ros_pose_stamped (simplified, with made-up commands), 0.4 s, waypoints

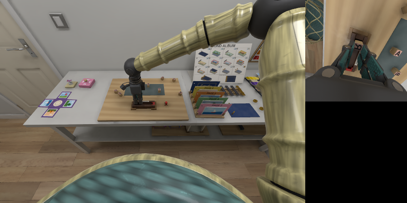R 573 230 80, 1 -1 -100, 96 27 1, 21. Camera 127 20 602, 65 17 -74, 25 -97 0
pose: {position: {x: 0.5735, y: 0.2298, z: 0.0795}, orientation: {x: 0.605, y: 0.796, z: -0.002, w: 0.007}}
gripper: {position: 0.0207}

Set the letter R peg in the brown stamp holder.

pose: {position: {x: 0.5732, y: 0.2319, z: 0.0705}, orientation: {x: 0.605, y: 0.796, z: -0.001, w: 0.007}}
gripper: {position: 0.0000}
